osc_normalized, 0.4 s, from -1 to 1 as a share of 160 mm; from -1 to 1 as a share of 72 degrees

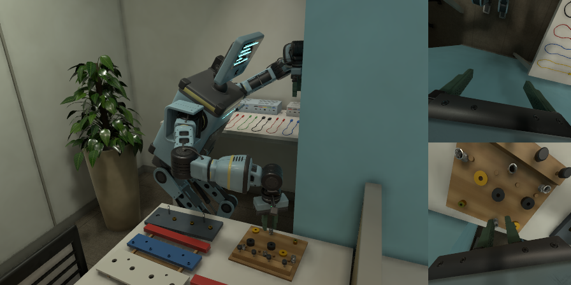R 522 -497 816, -4 6 -100, -82 -57 0, 24. L 476 166 1146, 0 0 -100, 0 100 0, 110. Base. Camera 765 -1444 1547, -39 84 -38, 91 41 -5

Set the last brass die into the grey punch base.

[0.473, 0.040, -0.071, 0.014, 0.003, -0.458, 0.57, 0.000, 0.000, 0.000, 0.000, 0.000, 0.000, -1.00, 0.000, 0.000, 0.000]
